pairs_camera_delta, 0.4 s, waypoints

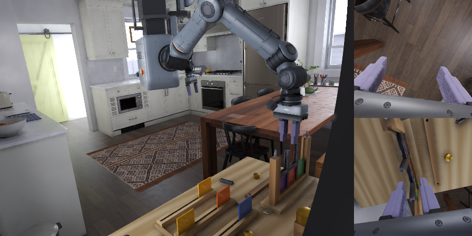R 385 70 815, 8 96 26, -60 -16 79, 28. L 128 -199 1844, 20 96 20, -58 28 -77, 94. Base. Camera 520, -8 -96 -26

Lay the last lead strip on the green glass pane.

R: position x=-92 y=-4 z=+43 rotation rx=+2.2 ry=+23.6 rz=+6.6 | L: position x=+0 y=+0 z=+0 | base forward=+0 left=+0 turn_left=+0.0
